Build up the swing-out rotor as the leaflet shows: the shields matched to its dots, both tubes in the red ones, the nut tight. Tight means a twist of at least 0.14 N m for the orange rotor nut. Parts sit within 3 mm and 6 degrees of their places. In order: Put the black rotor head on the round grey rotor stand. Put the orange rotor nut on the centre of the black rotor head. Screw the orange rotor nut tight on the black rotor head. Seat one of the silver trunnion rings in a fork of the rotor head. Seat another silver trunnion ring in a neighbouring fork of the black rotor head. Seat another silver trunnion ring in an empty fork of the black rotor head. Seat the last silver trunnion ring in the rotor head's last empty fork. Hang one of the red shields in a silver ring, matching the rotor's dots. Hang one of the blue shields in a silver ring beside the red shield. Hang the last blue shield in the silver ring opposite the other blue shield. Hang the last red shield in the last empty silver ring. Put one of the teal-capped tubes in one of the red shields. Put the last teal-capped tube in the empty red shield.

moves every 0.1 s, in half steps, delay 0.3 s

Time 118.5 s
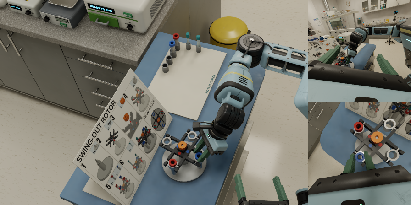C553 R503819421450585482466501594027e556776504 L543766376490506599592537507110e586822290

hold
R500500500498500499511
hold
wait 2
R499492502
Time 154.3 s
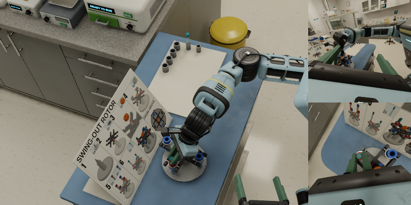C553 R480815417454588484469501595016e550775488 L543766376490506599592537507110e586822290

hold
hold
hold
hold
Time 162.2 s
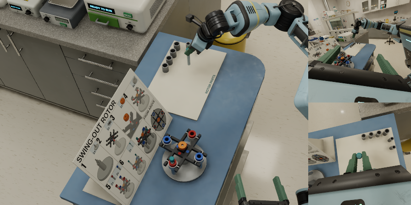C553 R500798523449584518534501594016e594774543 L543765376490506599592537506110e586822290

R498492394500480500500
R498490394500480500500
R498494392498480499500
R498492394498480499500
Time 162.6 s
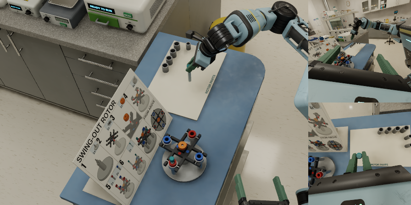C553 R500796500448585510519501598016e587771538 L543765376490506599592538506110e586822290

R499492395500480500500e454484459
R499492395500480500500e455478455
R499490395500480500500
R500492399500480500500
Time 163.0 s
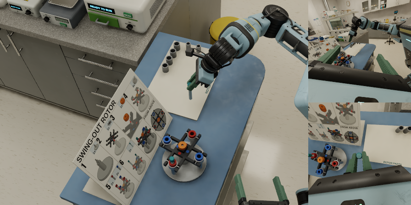C553 R499795476447585501504501600016e576769530 L543766376490506599592537506110e586822290

R500494416500484500500
R500494434500488500500
R500496455498492499500
R499498474497494501500
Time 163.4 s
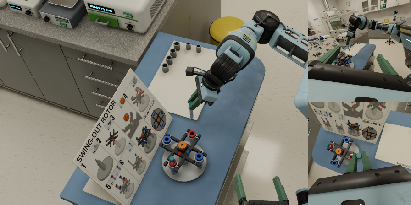C553 R499793454448585494489501599016e567766520 L543766376490506599592537507110e586822290

R500500489
hold
R500500500
hold
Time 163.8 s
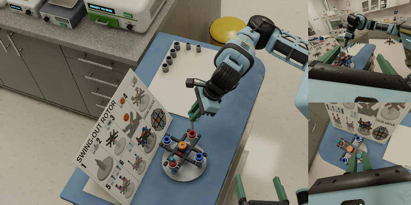C553 R499792445448585490483501599016e564766516 L543766376490506599592537506110e586822290

hold
R497512501503500499500
R496522500503502497500
R496530500
R498532499
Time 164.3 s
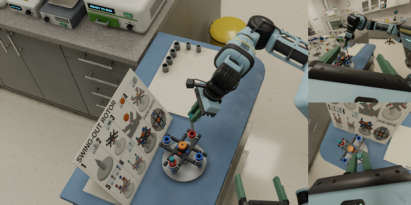C553 R499793445448585490483501599016e564766516 L543765376490506599592538507110e586822290

R502538501
R502544501
R500548500
R500548500e503514508
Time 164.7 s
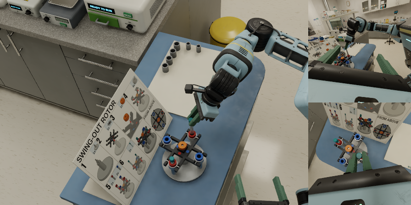C553 R499799445449585491484500599016e563768515 L543766376490506599592537507110e586822290

R500544500
R500538500
R500530500
R500516500
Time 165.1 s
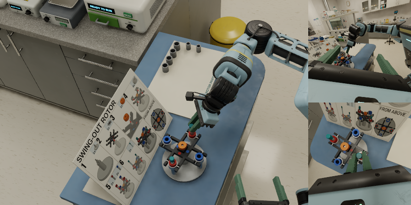C553 R499811445449585492484500599016e564773517 L543765376490506599592538507110e586822290

R502508501
hold
R500500500
hold
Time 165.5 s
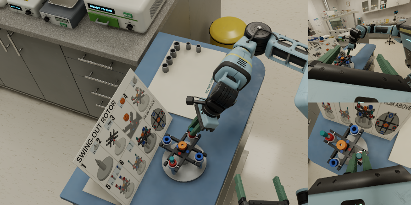C553 R499815445449585491484500599016e564775517 L543766376490506599592537507110e586822290

hold
R500500500500500500516
hold
hold
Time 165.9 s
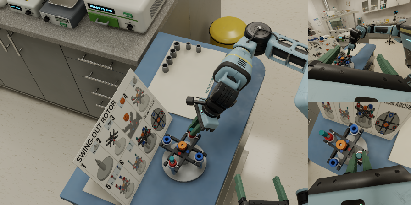C553 R499815445449585491484500599016e564775517 L543766376490506599592537507110e586822290

hold
hold
hold
hold
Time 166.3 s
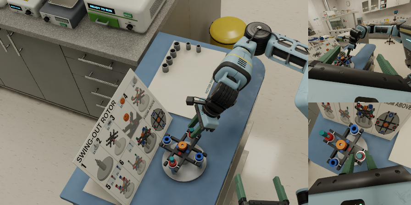C553 R499815445449585491484500599032e564775517 L543766376490506599592537507110e586822290

R500484500
R503464499500500500528
R513436501
R528418504
R548414510
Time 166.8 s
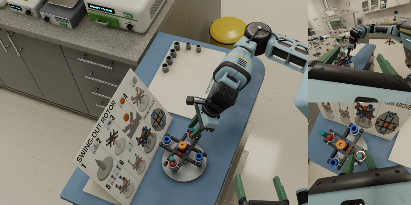C553 R499813445449585491484500599033e564774517 L543766376490506599592537506110e586822290

R560422510
R557436509e520464516
R547450507e519468512
R532468506
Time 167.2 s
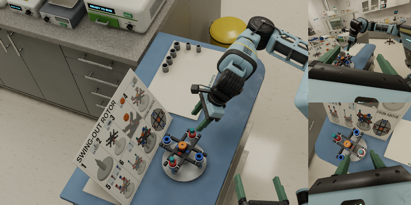C553 R507796446448585491484500599060e567766520 L543766376490506599592537506110e586822290

R518480503
R508490501
hold
hold
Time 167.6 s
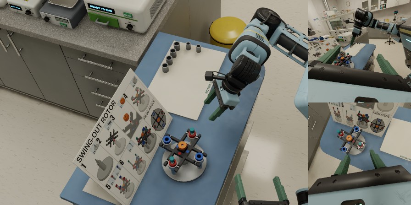C553 R516786448448585491484500599060e570761522 L543765376490506599592537506110e586822290

hold
hold
hold
hold
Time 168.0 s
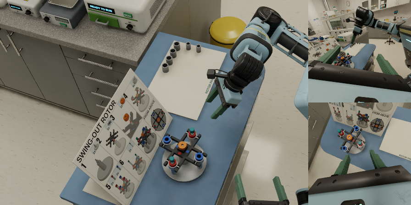C553 R516785448449585491484500599060e570761522 L543766376490506599592538506110e586822290

hold
hold
hold
hold
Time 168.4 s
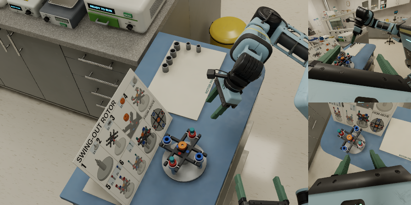C553 R516785448449585491484500599060e570761522 L543766376490506599592537507110e586822290

hold
hold
hold
hold
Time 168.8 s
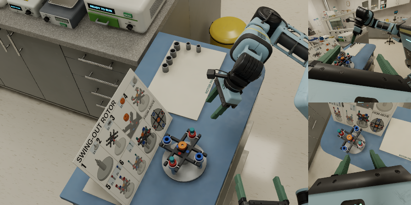C553 R516785448449585491484500599060e570761522 L543766376490506599592537507110e586822290

done
